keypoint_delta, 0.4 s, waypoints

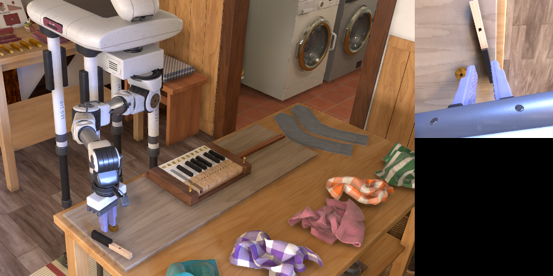R -220 952 1124, 0 100 1, -55 1 -83, 22. Base. Camera 1043, 3 50 87, 100 -7 0

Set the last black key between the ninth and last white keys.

R500547497498500498498500498 B500500500
